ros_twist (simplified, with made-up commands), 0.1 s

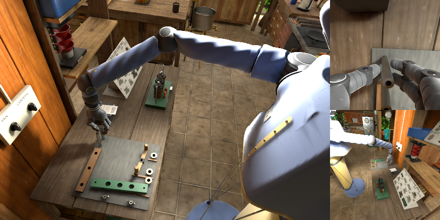R 924 -80 105, -5 0 -100, -99 -14 5, 18, tips 0 -21 176, 15 19 178, -15 20 178. Base. Camera 396 560 1116, 16 -67 -73, -95 -31 7

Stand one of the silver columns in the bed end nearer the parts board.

twist: {linear: {x: 0.000, y: 0.000, z: 0.000}, angular: {x: 0.00, y: 0.00, z: 0.00}}
gripper: {position: 0.010}
thumb: {thumb_x: 0.000, thumb_y: 0.028, thumb_z: 0.000}
index: {index_x: 0.000, index_y: -0.025, index_z: 0.000}
middle: {middle_x: 0.000, middle_y: -0.027, middle_z: 0.000}
cmd_vel: {linear: {x: 0.000, y: 0.000}, angular: {z: 0.00}}
